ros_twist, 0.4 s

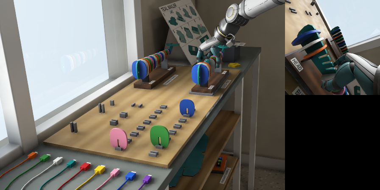R 535 -286 94, 2 -26 -96, 100 3 1, 32, tips 12 8 104, 12 70 105, 5 36 60. Base. Camera 167 987 457, 43 -84 -34, -90 -43 -6

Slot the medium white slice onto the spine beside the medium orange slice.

twist: {linear: {x: 0.001, y: 0.007, z: 0.084}, angular: {x: 0.00, y: 0.00, z: 0.00}}
gripper: {position: 0.032}
thumb: {thumb_x: 0.000, thumb_y: 0.000, thumb_z: 0.000}
index: {index_x: 0.000, index_y: 0.000, index_z: 0.000}
middle: {middle_x: 0.001, middle_y: 0.001, middle_z: 0.003}
cmd_vel: {linear: {x: 0.000, y: 0.000}, angular: {z: 0.000}}
